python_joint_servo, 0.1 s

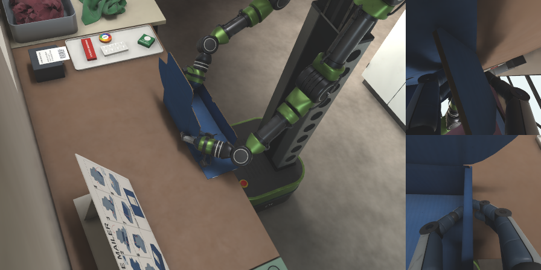R joints -11 -13 84 50 -40 46, 493 -114 27, 71 -5 -70, 8 -98 16, 10, tips 0 -22 145, 12 2 146, -12 9 145. L joints 12 7 47 105 -58 101, 515 99 34, 18 -84 -51, 91 -6 42, 33, tips 0 26 146, 12 -24 147, -12 -24 147. Torso joints 772. Base. Camera 968 818 1223, -34 -48 -81, -90 41 14
right.servo_j([-0.189, -0.218, 1.462, 0.865, -0.695, 0.795])
right.gripper.move(0.010)
right.move_thumb(0.000, -0.022, 0.145)
right.move_index(0.012, 0.002, 0.146)
right.move_middle(-0.012, 0.009, 0.145)
left.servo_j([0.212, 0.129, 0.818, 1.839, -1.018, 1.770])
left.gripper.move(0.033)
left.move_thumb(0.000, 0.026, 0.146)
left.move_index(0.012, -0.024, 0.147)
left.move_middle(-0.012, -0.024, 0.147)
torso.move(0.772)
base.move(0.000, 0.000, 0.000)

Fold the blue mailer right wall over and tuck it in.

right.servo_j([-0.272, -0.207, 1.399, 0.787, -0.550, 0.869])
right.gripper.move(0.000)
right.move_thumb(0.000, -0.015, 0.143)
right.move_index(0.012, -0.004, 0.144)
right.move_middle(-0.012, 0.008, 0.145)
left.servo_j([0.203, 0.137, 0.776, 1.868, -1.026, 1.723])
left.gripper.move(0.038)
left.move_thumb(0.000, 0.021, 0.144)
left.move_index(0.012, -0.043, 0.150)
torso.move(0.770)
base.move(0.000, 0.000, -0.001)
